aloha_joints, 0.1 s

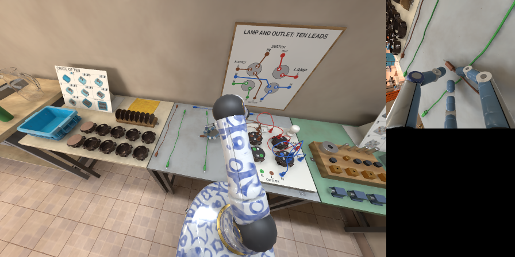R joints -29 52 -39 100 76 76 34, 519 173 42, -9 65 -75, 10 -75 -66, 24, tips 0 -19 147, 17 10 147, -18 10 147. Torso joints 519. Base. Head 12 52. Camera 14 165 717, 61 13 -78, 20 -98 0
[-0.509, 0.910, -0.676, 1.738, 1.325, 1.328, 0.594, 0.17, 0.000, -0.019, 0.147, 0.017, 0.010, 0.147, -0.018, 0.010, 0.147, 0.519, 0.000, 0.000, 0.000, 0.202, 0.900]

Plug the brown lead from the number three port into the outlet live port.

[-0.542, 0.925, -0.647, 1.747, 1.357, 1.280, 0.600, 0.17, 0.000, -0.019, 0.147, 0.017, 0.010, 0.147, -0.017, 0.010, 0.147, 0.519, 0.000, 0.000, 0.000, 0.202, 0.900]
